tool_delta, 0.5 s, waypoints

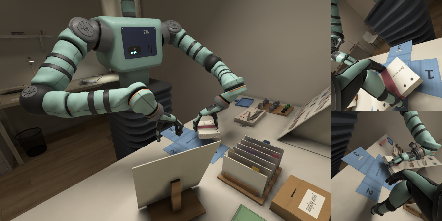R -8 329 497, 0 100 0, 89 0 47, 68, tips 13 -1 105, 18 79 105, 4 80 105. L 157 356 591, 0 100 0, 100 0 2, 79, tips 12 6 104, 18 -87 105, 3 -84 106. Base. Camera 422, -2 41 91, 100 6 0

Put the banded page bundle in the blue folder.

R501500501500500500501t500499500i500500500m500500500 L501450510500500563485t500474501i499514503m500511500 B500499500
